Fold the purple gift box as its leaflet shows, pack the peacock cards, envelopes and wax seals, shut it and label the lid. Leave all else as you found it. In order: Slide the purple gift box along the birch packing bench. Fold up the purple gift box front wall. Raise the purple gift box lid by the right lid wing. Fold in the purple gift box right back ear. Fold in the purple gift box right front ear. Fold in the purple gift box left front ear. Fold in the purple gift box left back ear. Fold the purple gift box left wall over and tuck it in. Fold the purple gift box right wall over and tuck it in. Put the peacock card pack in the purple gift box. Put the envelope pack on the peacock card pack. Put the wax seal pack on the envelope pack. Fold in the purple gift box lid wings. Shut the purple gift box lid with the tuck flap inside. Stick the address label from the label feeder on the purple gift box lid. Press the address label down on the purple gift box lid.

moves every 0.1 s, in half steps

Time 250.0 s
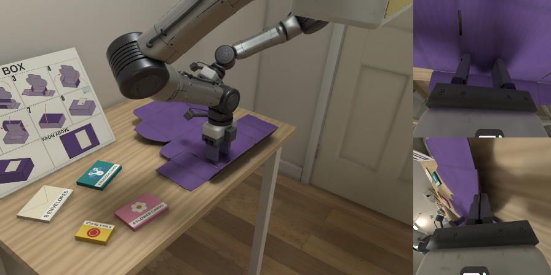C530 R496637549444570456532567567001e594567579 L515650477500600500562500578044e469564423

R530438480518492554500 L504522498
R532440478516490554500
R538446472514486552500 L502510498
R542450468514486548500e588536456
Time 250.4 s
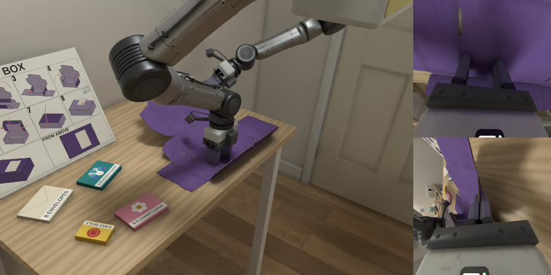C530 R503625545423549459500564576001e612568579 L515652477500600500562500578044e470565423

R546456462516484546500e598558418
R552462460518482548500e596564392
R560470456518480548500
R564478450518480548500
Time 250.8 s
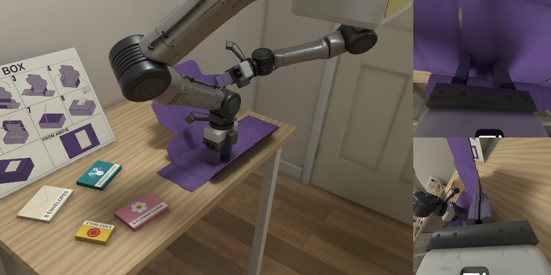C530 R514616538415526455471547583001e631579560 L515652477500600500562500578044e470564423

R568488446520478544500
R570498442520478542500 L500510498500498500500
R558510448514482532500
R544518458508484520500
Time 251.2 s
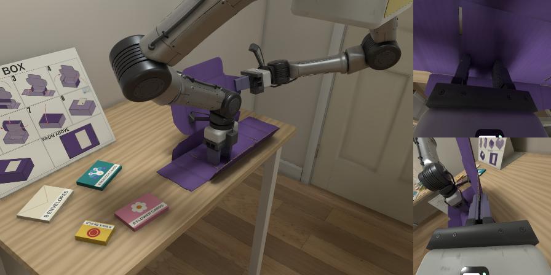C530 R527614528416508447450521584001e643584541 L515652477500600500562500578044e470565423

R536528464504486512500
R534538466502486510500
R522534474
hold
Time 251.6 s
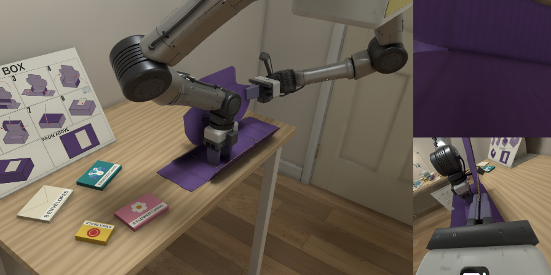C530 R534619523420504440441514580001e645584536 L515652477500600500562500578044e470564423

R482498506494502494500e490500514
R464484520488508484500e484498532
R456480526486510480500e480498538
R458488524486508480500
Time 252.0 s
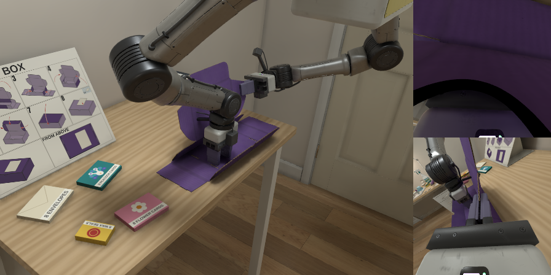C530 R529616527418508443446524581001e643584542 L515652477500600500562500578044e470565422

R456496528484508476500
R446500534480508468500
R444504536478506466500
R450508532480506468529
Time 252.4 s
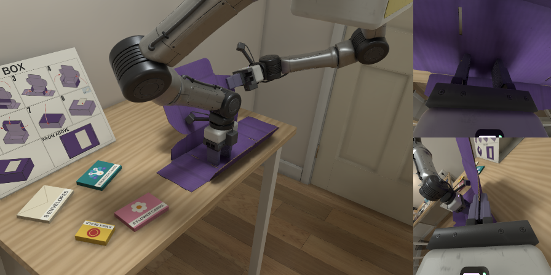C530 R519615534418517446458545579001e635582553 L515652477500600500562500579044e470565422

R468508520486504480500
R488502508494500492500
R498500500
hold
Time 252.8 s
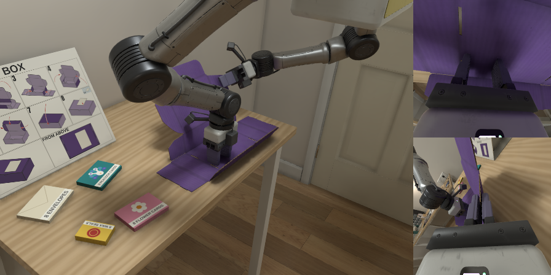C530 R515616537419522446463553576010e630581558 L515652477500600500561500579044e470565422

hold
hold
hold
R502500500
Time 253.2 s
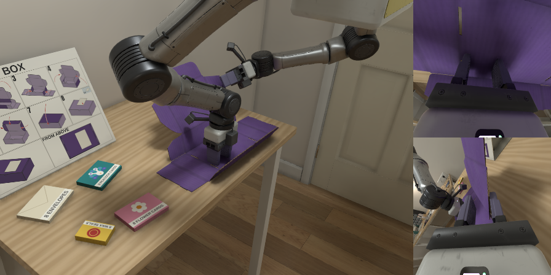C530 R514616537419521446463553576030e630581557 L515652477500600500561500579044e470565422

R510500512496500496500e504490514
R518498526494500492500
R524496540492500488500
R526496544490500484540
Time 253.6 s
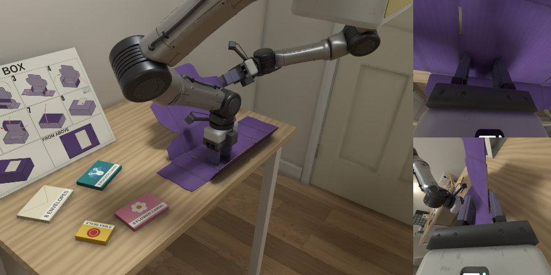C530 R518616542420523445466558574030e632578561 L515652477500600500561500579044e470565423

R522508538492506470540
R512522528498512454540
R506528524502516446540
R508526522504516448540
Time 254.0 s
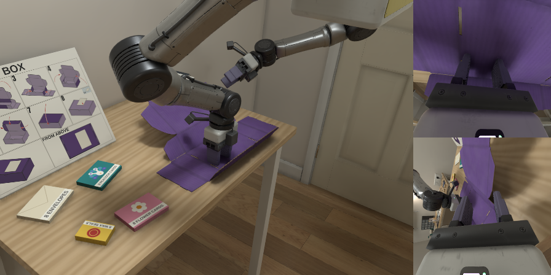C530 R520619549426545450490566574048e630568576 L515652477500600500561500579044e470565422

R510526520502516450537
R510528520502516444500e470482526
R510532524502518436500e466502508
R512536526506522432500
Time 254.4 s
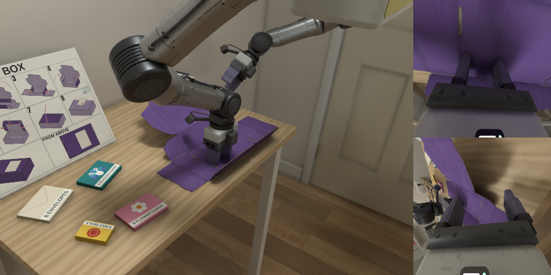C530 R522625553445573459526561575084e623562583 L515652477500600500561500579044e470565423

R512538526508522434500
R512556518518518438500
R510574508530512442500
R506576502536506454500
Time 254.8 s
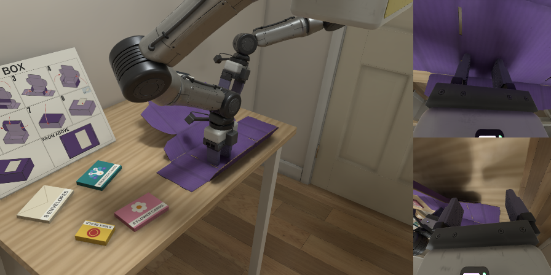C530 R524637557479595476557531576085e610565582 L515652477500600500561500579044e470565422

R502568500534502468500
R502544498522500482500
R502516496510500492500
hold
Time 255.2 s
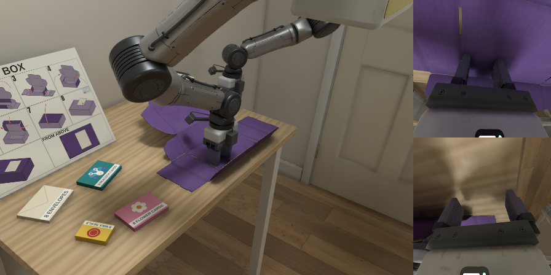C530 R525646557495600493562509578085e601570577 L515652477500600500561500579044e470565423

hold
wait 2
R502502500
R502504498
R502504498
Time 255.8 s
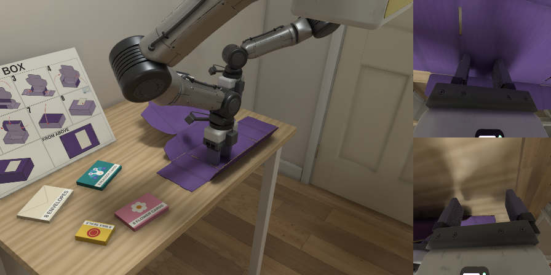C530 R525647557495600493561508578085e601570577 L515652477500600500561500579044e470565422

hold
hold
R520498480
R538492460
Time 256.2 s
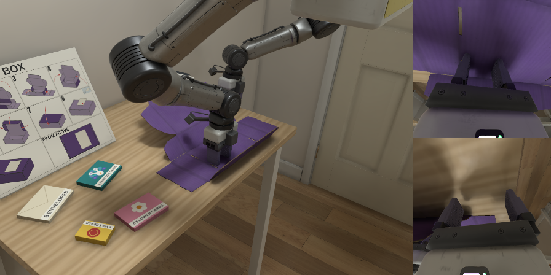C530 R526646556495600493561509578085e602570577 L515652477500600500561500579044e470565422

R544482452
R536470458
R528474460500498500500e520494506
R520482462
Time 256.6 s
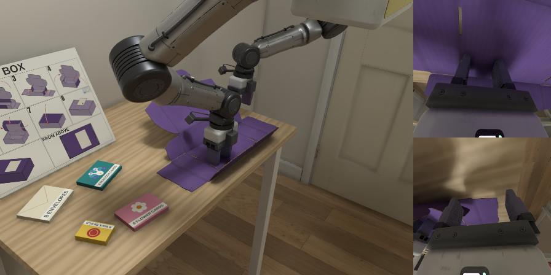C530 R534642546494600493561509579085e609570578 L515652477500600500561500579044e470565422

R518488450
R518494434
R504506426
R484520430
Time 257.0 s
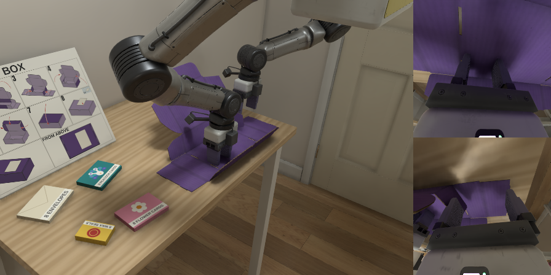C530 R536640534494600493561509579085e609573574 L515652477500600500561500579044e470565422

R468534444
R456540458
R454534474
R460520486
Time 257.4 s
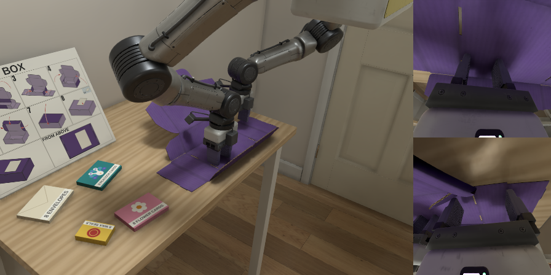C530 R528648524495600493561509579085e600579565 L515652477500600500561500579044e470565423

R476508496
R498502500
R534494510e526490518
R566490516e556482532
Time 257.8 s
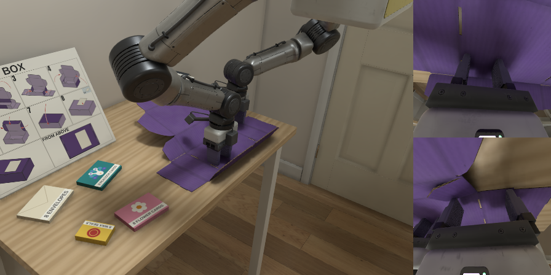C530 R527648524494600493561509579085e599579565 L515652477500600500561500579044e470565423

R590486532e578474542
R600488540
R608492530
R606496508
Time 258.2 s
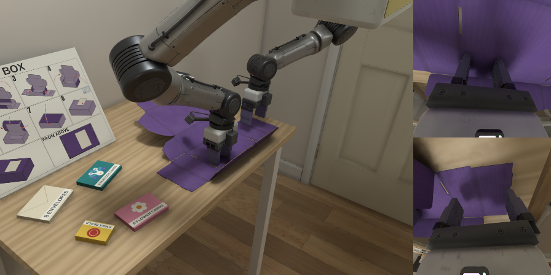C530 R547646531494600493561509579085e617573573 L515652477500600500561500579044e470565422

R588500502
R566502506
R564500498
R578500480
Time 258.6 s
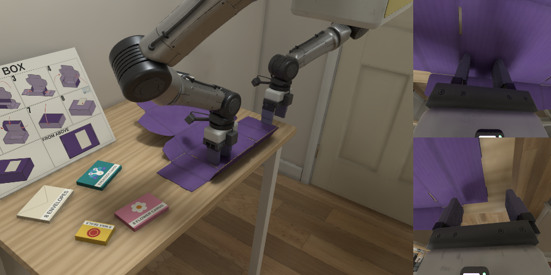C530 R564645532494600493561509579085e630568575 L515652477500600500561500579044e470565422

R590502452e556486492
R588502432
R546502432
R498504448
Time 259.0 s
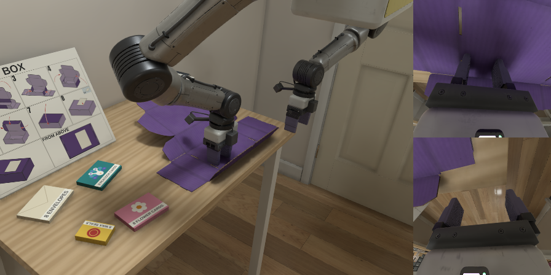C530 R580646520495600493561509579085e640568571 L515652477500600500561500579044e470565422

R466500476
R462496506
R454484524
R448476526
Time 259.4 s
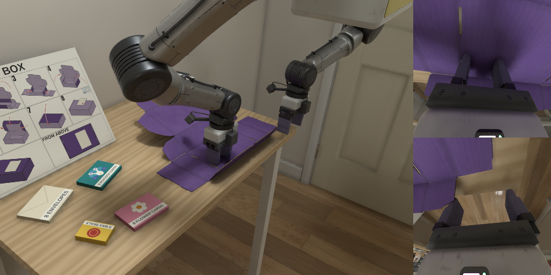C530 R572645519495600493561508579085e635571570 L515652477500600500561500579044e470565423

R448478518
R454486510e462506508
R448492504
R436496498
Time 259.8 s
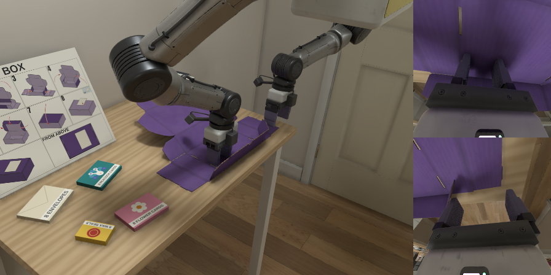C530 R561641522495600493561508579085e627572571 L515652477500600500561500579044e470565422

R442500488
R456508478
R464524460
R468536442
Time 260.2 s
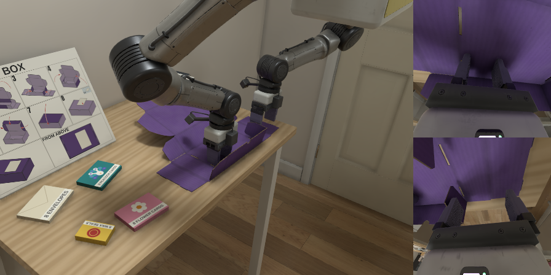C530 R550643517494600493561509579085e617578566 L515652477500600500561500579044e470565422

R482540440
R498538450
R498516472
R502502496
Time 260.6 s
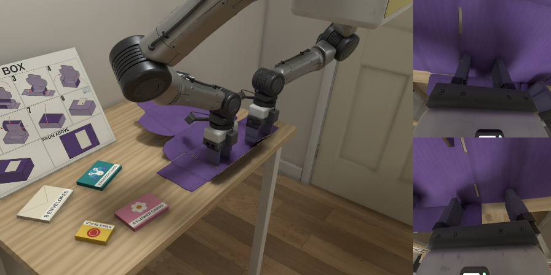C530 R547649507494600493561509579085e613583558 L515652477500600500561500579044e470565423

R506494532e506484526
R510486564500500500509e516470548
R518472588500494500500e526458564
R522458586500484498500e530450568
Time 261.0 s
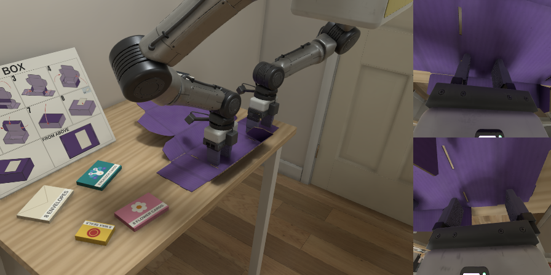C530 R549646518495600493560509580085e616578567 L515652477500600500561500579044e470565423

R510448560500462498500e504452562
R494442530498442498500
R484442512498432496500
R480446508498428496500
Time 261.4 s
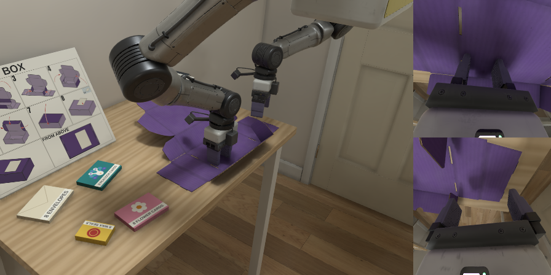C530 R548634527499600491526509596094e613569578 L515652477500600500561500579044e470565422

R470462500498428498500
R464476496496428498500
R458488490494428498500
R454492490492430498500
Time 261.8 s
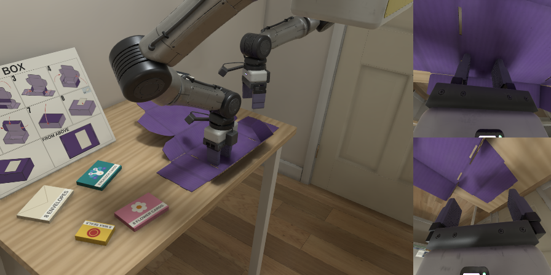C530 R541628526505599490474511596094e601565582 L515652477500600500561500579044e470565423

R452494486492430498500
R454494488492430498500e426482500
R460494488494436500500e434480498
R466494492494448500500
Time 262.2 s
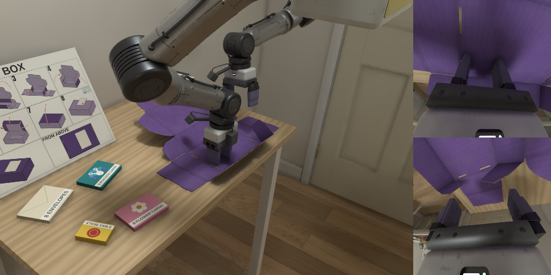C530 R531626524512599489431516571094e586561581 L515652477500600500561500579044e470565423

R482496494496468500500
hold
hold
hold
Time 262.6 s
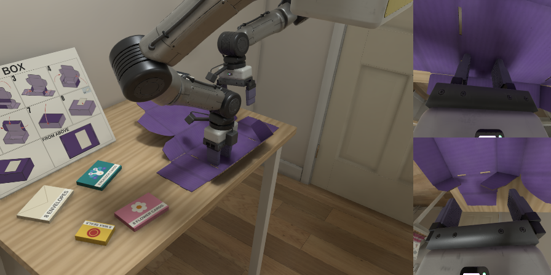C530 R529626523514599489422517560094e582560581 L515652477500600500561500579044e470565423

R488518494
R478534490
R484542490
R498538496
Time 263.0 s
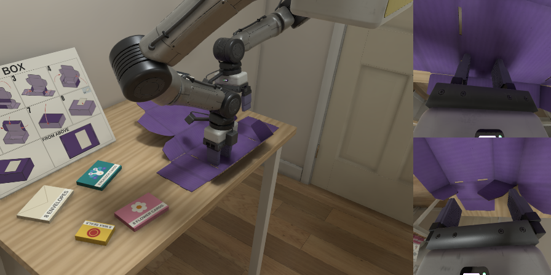C530 R525631522514598489422517560094e579563577 L515652477500600500561500579044e470565423

R510522494
R518502488
R526494482
R532494476
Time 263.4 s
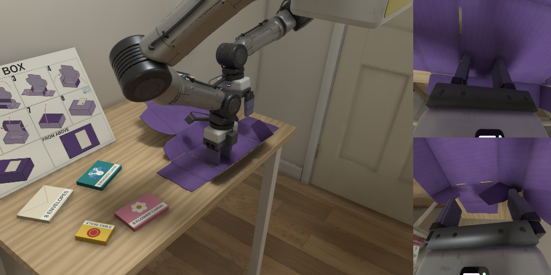C530 R529633519513599489422517560094e581564577 L515652477500600500561500579044e470565423

R534498474498500496500
R534502474
R532508476498500496500
R532512476496500496500
